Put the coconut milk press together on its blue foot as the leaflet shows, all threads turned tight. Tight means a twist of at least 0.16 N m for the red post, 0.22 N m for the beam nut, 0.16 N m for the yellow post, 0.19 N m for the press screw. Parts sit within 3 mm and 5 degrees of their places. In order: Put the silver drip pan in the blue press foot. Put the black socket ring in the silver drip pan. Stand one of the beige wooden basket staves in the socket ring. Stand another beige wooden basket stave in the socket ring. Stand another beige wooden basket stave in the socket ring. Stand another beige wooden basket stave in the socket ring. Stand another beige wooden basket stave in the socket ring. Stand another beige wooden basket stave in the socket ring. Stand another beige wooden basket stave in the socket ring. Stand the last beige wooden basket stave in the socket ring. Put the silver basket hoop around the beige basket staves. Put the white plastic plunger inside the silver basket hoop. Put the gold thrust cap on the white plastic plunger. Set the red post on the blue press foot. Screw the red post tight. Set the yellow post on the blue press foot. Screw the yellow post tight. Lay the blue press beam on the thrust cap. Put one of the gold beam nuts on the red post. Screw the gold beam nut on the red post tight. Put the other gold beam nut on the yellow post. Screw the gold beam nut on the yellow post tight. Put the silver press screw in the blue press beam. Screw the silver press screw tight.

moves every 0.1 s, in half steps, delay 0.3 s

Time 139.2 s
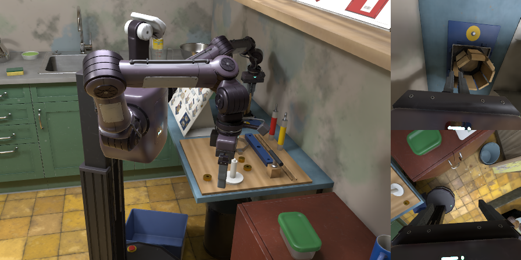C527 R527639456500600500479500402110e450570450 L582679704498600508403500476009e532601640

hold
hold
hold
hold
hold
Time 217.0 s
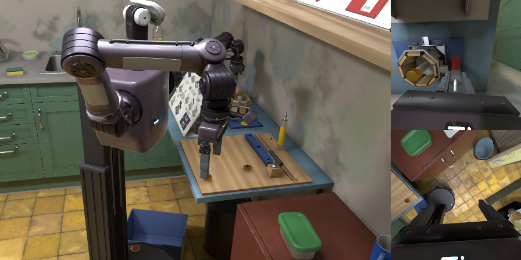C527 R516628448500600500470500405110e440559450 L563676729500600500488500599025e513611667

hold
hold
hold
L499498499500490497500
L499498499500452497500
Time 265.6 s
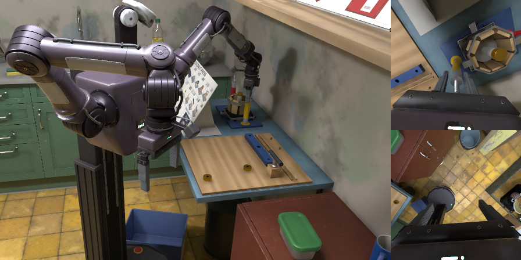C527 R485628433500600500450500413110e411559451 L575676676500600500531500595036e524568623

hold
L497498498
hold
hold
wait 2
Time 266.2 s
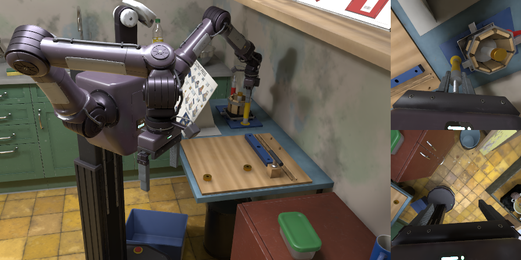C527 R485628433500600500450500413110e411559451 L575676676500600500531500595025e524568623

L497496498500526500500
L497498498500570500500
L497498498500600500500
L497498498500608500500
L497498498500608500500
L497498498500610500500
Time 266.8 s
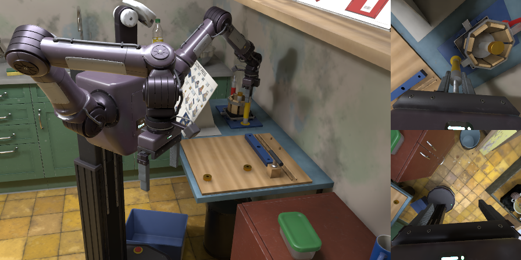C527 R485628433500600500450500413110e411559451 L575676676500600500554500584025e526569622

L497498498501610498500
L497498498501608498500
L497498498501608498500
L497496498501610498500
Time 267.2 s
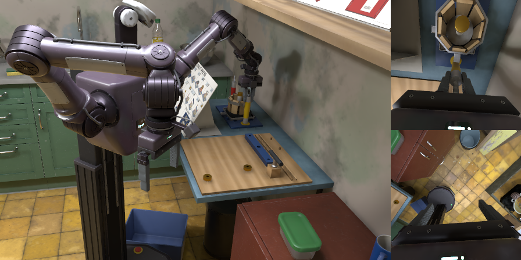C527 R485628433500600500450500413110e411559451 L575676676500600500599500516025e532572617

L497496498501610498500
L497496498501608498500
L497496498501608498500
L497496498501610498500
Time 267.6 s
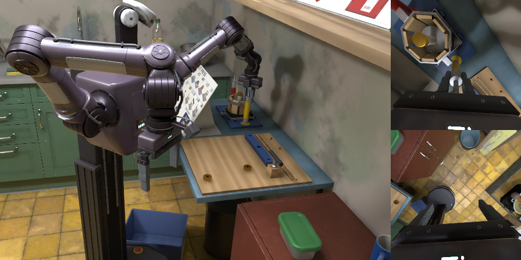C527 R485628433500600500450500413110e411559451 L575676676500600500578500437025e538577614

L497496498501610498500
L497496498501608498500e513520494
L497496498501608498500e507510497
L497496498501608498500e503506499
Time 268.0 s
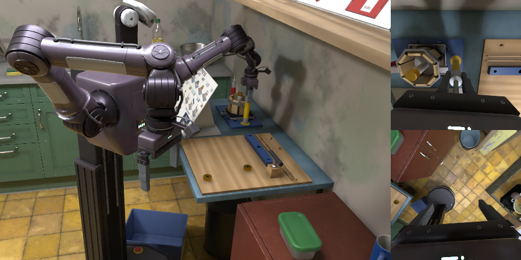C527 R485628433500600500450500413110e411559451 L575676676500600500505500400025e543584611

L497496498501610498500e500500500
L497496498501610498500e497496501
L498496496501608498500e500500500
L498496496501608498500e502502501
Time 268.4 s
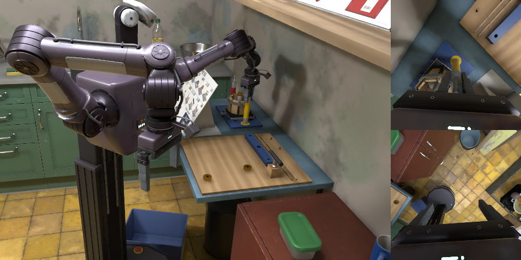C527 R485628433500600500450500413110e411559451 L575676676500600500429500430025e545587610

L498496496500610500500e499498502
L498496496500610500500e498496503
L497496498500608500500e502504501
L497496498500608500500e502504501
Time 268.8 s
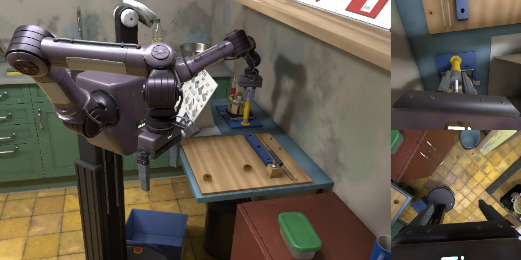C527 R485628433500600500450500413110e411559451 L575676676500600500400500507025e545587610

L497496498500584500500
L497496498500540500500
hold
hold
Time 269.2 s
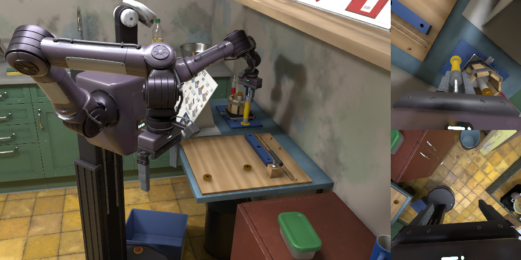C527 R485628433500600500450500413110e411559451 L575676676500600500439500579025e545587610

L497496498500498500511
hold
hold
hold
hold
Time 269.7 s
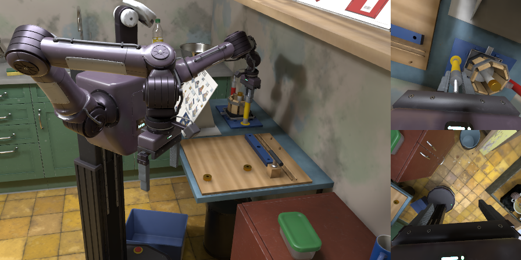C527 R485628433500600500450500413110e411559451 L575676676500600500454500589025e546588610

hold
L497500501498492499500
L497500501498452499500e490484505
L497498501501410498500
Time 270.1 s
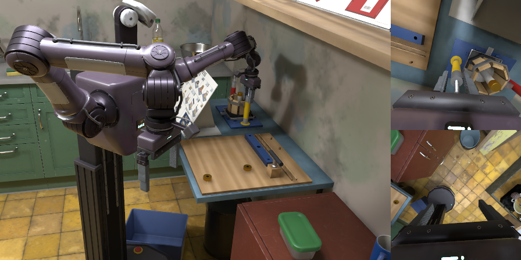C527 R485628432500600500450500413110e411559451 L575676676500600500454500589036e546588609

L497496498500394500500
L497496498500392500500e479468510
L497498498500392500500
L497498501500392500500
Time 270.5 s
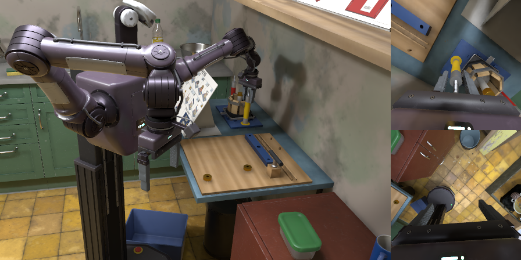C527 R485628433500600500450500413110e411559451 L575676676501600500425501566036e544585611

L497498501500392500500
L497498501500390500500e473472513
L498498499500390500500
L497498498500392500500
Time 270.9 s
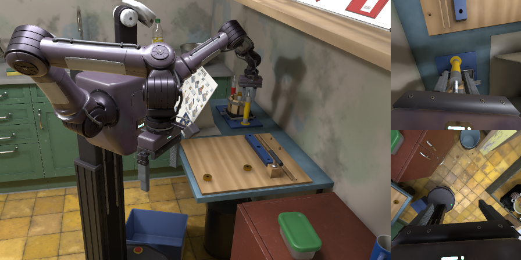C527 R485628432500600500450500413110e411559451 L575676676500600500401500489036e539579613

L496496500500392500500
L497496498501392498500
L498498499501392498500e471482520
L498498499500392500500
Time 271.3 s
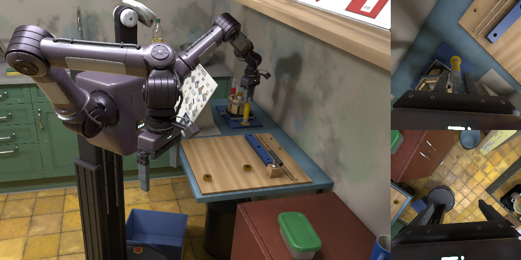C527 R485628433500600500450500413110e411559451 L575676676500600500443500418036e533573617

L496498500500392500500
L497496501500392500500e484494514
L498498499500392500500e496500507
L498498499500392500500e502502501
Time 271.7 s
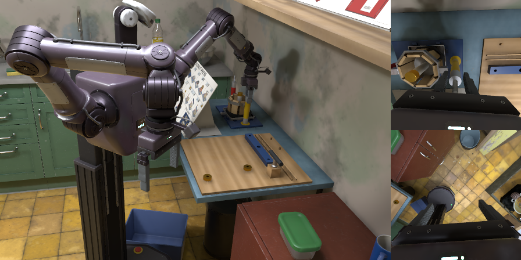C527 R485628433500600500450500413110e411559451 L575676676500600500523500403036e527569621

L498498499500390500500e503502499
L497498501500390500500e503502499
L497498501500392500500e502502501
L496498500500392500500e500500500
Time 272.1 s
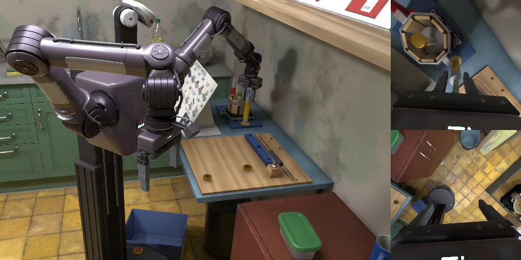C527 R485628433500600500450500413110e411559451 L575676676500600500588500452036e524568623

L497496498500390500500e500500500
L498496499500390500500e501500498
L498498499500392500500e503502499
L497498501500398500500e503502499
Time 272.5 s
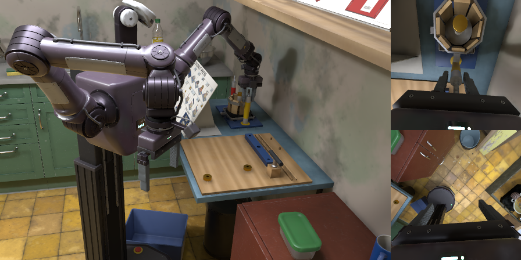C527 R485628433500600500450500413110e411559451 L575676676500600500594500533036e524568623

L496498500500436500500
hold
hold
L498498499
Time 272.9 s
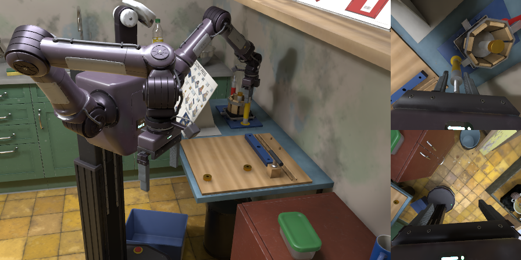C527 R485628433500600500450500413110e411559451 L575676676500600500540500592036e524568623

L498498499500500500478
hold
hold
hold
hold
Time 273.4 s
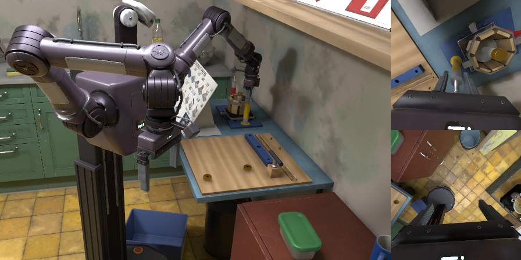C527 R485628433500600500450500413110e411559451 L575676676500600500531500595036e524568623

hold
L497498498498508499500
L497498498498548499500
L497498498500588500500
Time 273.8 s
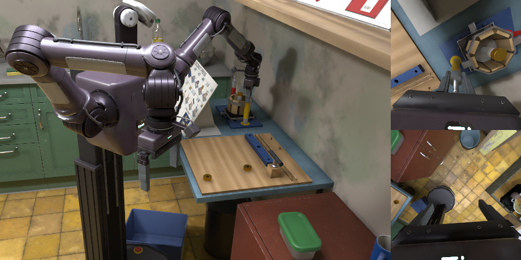C527 R485628433500600500450500413110e411559451 L575676676500600500531500595025e524568623

L497498498500606500500
L497498498500608500500
L497498498500608500500
L497498498503610499500
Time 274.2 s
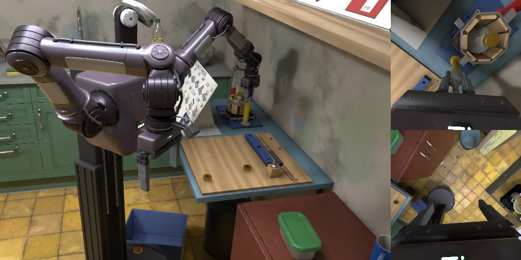C527 R485628433500600500450500413110e411559451 L575676676500600500570500572025e526569621

L497498498503610499500
L497498498501608498500
L497498498501608498500
L497498498501608498500
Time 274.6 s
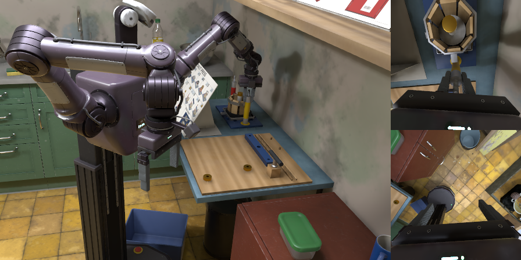C527 R485628433500600500450500413110e411559451 L575676676500600500600500495025e533573617

L497498498501608498500
L497498498501610498500
L497498498501610498500
L497498498501608498500
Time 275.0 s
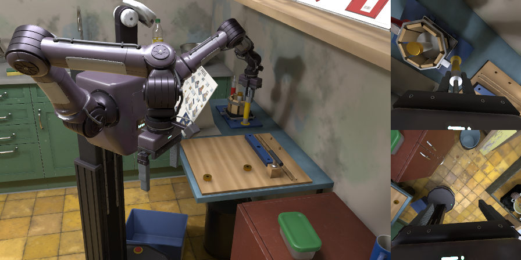C527 R485628433500600500450500413110e411559451 L575676676500600500563500422025e538578613

L497498498501608498500
L497498498501610498500e510518495
L497498498501610498500e501502498
L497498498501608498500e500498500
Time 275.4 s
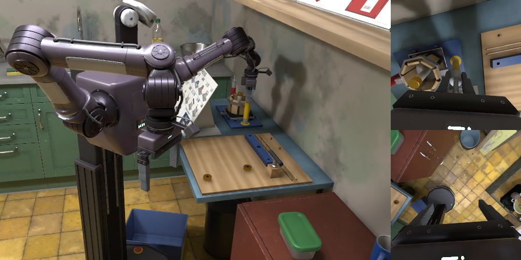C527 R485628433500600500450500413110e411559451 L575676676500600500484500401025e544585611

L498498496501608498500e501502498
L498498496501610498500e501502498
L498498496501610498500e500500500
L497498498501608498500e499496502
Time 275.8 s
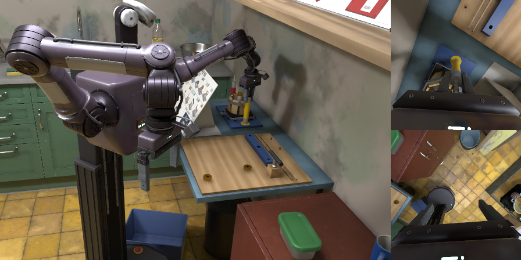C527 R485628433500600500450500413110e411559451 L575676676500600500416500446025e545587610

L497498498501608498500e500500500
L497498498501610498500e501502498
L497498498501610498500e501500498
L497498498501600498500e504506498
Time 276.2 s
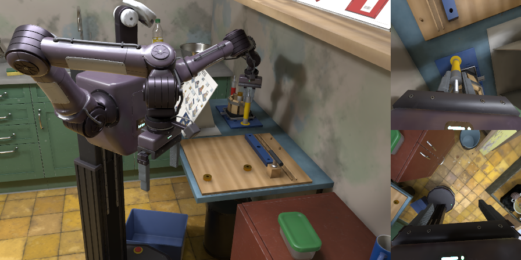C527 R485628433500600500450500413110e411559451 L575676676500600500404500527025e545587610

L497498498501562498500
hold
hold
hold
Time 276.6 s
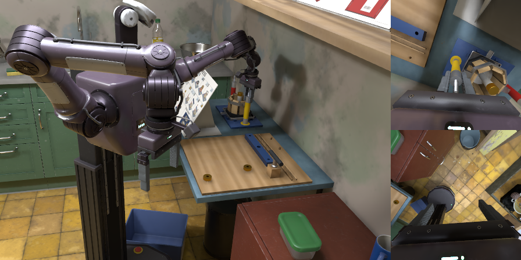C527 R485628433500600500450500413110e411559451 L575676676500600500450500586025e545588610

L497498498500500500511
hold
hold
hold
hold
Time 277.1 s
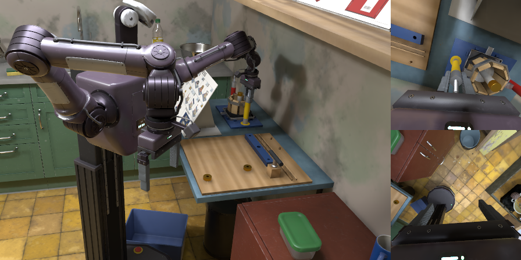C527 R485628433500600500450500413110e411559451 L575676676500600500454500589025e546588610

L498498499501498498500
L497498501501474498500
L497498501500430500500
L497498501498400499500e481470512
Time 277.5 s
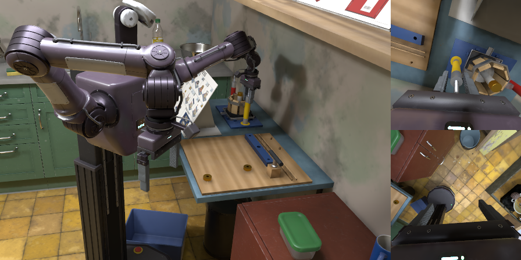C527 R485628432500600500450500413110e411559451 L575676676500600500454500589036e546588610

L497498501500390500500
L496496500500390500500
L498498499500392500500e476470511
L498498499500392500500
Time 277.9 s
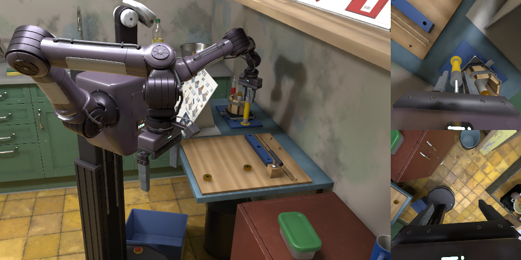C527 R485628433500600500450500413110e411559451 L575676676500600500419500559036e543585611

L497498498500390500500
L497498501501392498500
L497498501501392498500
L498498499500392500500e472476518
